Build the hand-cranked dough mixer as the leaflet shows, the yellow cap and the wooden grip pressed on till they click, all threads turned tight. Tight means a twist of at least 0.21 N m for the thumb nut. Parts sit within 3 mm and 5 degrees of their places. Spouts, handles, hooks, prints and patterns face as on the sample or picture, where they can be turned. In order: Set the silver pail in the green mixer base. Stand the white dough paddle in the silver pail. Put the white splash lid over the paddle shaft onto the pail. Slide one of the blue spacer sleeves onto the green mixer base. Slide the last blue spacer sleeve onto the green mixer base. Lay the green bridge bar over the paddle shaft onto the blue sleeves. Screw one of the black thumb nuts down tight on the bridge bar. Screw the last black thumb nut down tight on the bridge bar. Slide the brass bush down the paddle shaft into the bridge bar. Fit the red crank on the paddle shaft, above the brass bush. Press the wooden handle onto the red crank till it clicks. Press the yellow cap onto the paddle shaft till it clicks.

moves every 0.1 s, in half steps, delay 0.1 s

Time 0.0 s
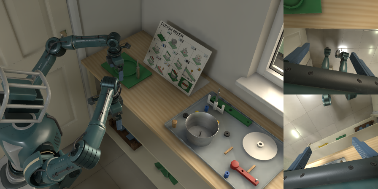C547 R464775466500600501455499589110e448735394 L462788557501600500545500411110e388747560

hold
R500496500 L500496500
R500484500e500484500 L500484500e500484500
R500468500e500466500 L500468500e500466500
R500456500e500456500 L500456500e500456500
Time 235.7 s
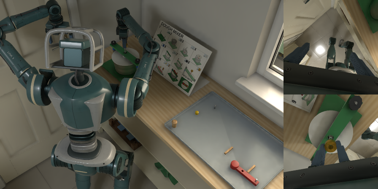C547 R470797626500600500494500400029e508756563 L388760585500600501599500483110e324719547

R500510498
R500510498
R500510500
R500512500
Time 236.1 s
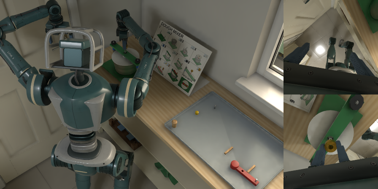C547 R470799625500600500494500400029e509758563 L388760585500600501599500483110e324719547

R500512500
R500510500
R500510500
R500510500
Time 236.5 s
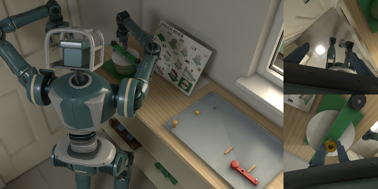C547 R470801626500600500494500400029e509759563 L388760585500600501599500483110e324719547

R500510500
R500510500
R500510500
R500510500
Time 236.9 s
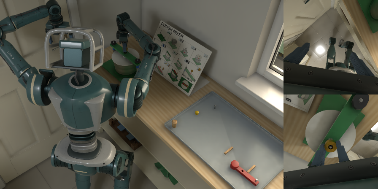C547 R470804626500600500494500400029e509760563 L388760585500600501599500483110e324719547

R500512500
R500512500
R500512500
R500510500
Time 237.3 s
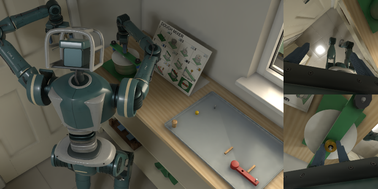C547 R470807626500600500494500400029e510761563 L388760585500600501599500483110e324719547

R500510500
R500514500
R500518500
R500520500
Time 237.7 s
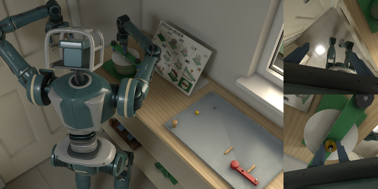C547 R470808626500600500494500400029e510762563 L388760585501600501599500483110e324719547

R500520500
R500520500
R500520498
R500500500
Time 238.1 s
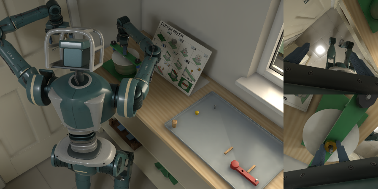C547 R470809626500600500493500400029e510763563 L388760585501600501599500483110e324719547

hold
hold
hold
hold
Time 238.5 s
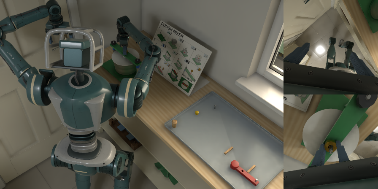C547 R470809626500600500494500400029e510763563 L388760585501600501599500483110e324719547

hold
R500500498500500500515
hold
hold
hold
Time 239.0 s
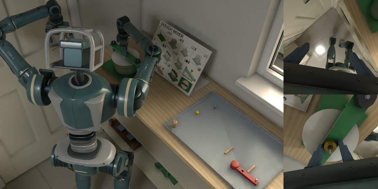C547 R470809626500600500494500400044e510763563 L388760585500600501599500483110e324719547

hold
hold
R500480500
R502458500
R504442498500498500500
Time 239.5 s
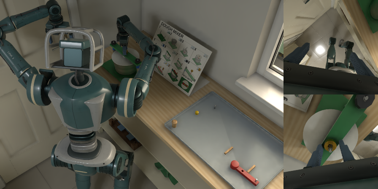C547 R470807626500600500494500400044e510762563 L388760585500600501599500483110e324719547

R509444491500496500500
R522462479500492500500
R538484465500486500500
R555500449500478500500
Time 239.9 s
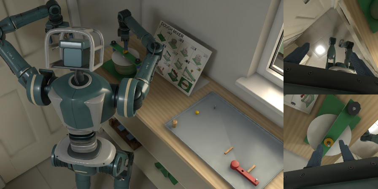C547 R474797621500600500500500400044e516757560 L388760585501600501599500483110e324719547

R565510436498474500500
R572514427498472500500
R576516425498470500500
R578516423500468500500
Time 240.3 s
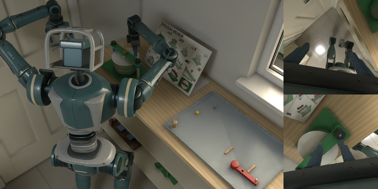C547 R490799607500600500521500402044e535760549 L388760585501600501599500483110e324719547

R576516423500468500491
R575518421498470500500
R575518421498470500500
R575518419498468500500
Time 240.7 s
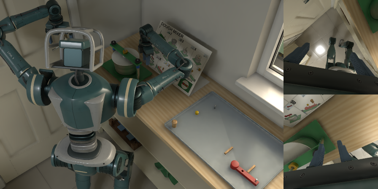C547 R506803590500600500542500409035e551763531 L388760585501600501599500483110e324719547

R573518419498468500500
R571518421498470500500
R573518419500470500500
R573518419500468500500
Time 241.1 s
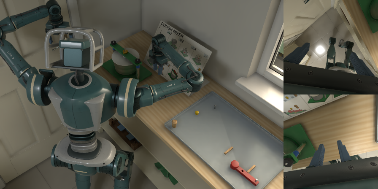C547 R520806575500600500560500420035e559765516 L388760585501600501599500483110e324719547

R573518419500468498500
R571518417498470498500
R571518415498470500500
R569518417500468500500
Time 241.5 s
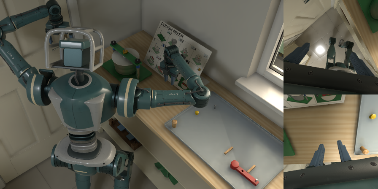C547 R538811555500600500578500438035e563766485 L388760585501600501599500483110e324719547

R569520416500468498500
R567518416498468498500
R567518416498468500500e473500405
R567518416500470500500e465502409
